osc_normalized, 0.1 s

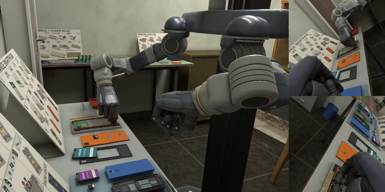R 412 -58 11, 0 0 -100, -1 100 0, 0, tips 17 37 106, 19 54 108, 7 44 69, -10 40 61, -21 40 55. L 367 314 139, 12 -32 -94, -33 88 -34, 0, tips 21 -44 80, 17 -48 124, 6 -44 75, -10 -40 66, -22 -39 60. Base. Camera 611 757 380, -36 -88 -30, -93 36 3

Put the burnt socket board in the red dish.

[0.000, 0.000, 0.002, 0.000, 0.000, 0.000, 1.00, 0.000, 0.000, 0.000, 0.000, 0.000, 0.000, 0.000, 0.000, 0.000, 0.000, 0.000, 0.000, 0.000, 0.000, 0.000, 0.000, 0.000, 0.000, 0.000, 0.000, 0.000, 1.00, 0.000, 0.000, 0.000, 0.000, 0.000, 0.000, 0.000, 0.000, 0.000, 0.000, 0.000, 0.000, 0.000, 0.000, 0.000, 0.000, 0.000, 0.000]
